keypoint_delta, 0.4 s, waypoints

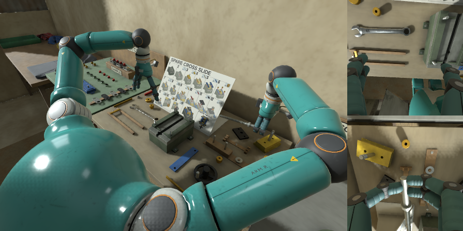R 357 465 523, 5 100 5, -63 7 -77, 4, tips 0 -12 128, 12 9 129, -12 10 131. L -122 411 717, 0 100 -1, 73 0 -69, 126, tips 0 75 145, 12 -74 147, -12 -74 147. Base. Camera 1453, 1 61 79, 100 -2 0

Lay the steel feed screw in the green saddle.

R452491502489500501512499500t500521484i500481489m500480486 L500500500 B500500500
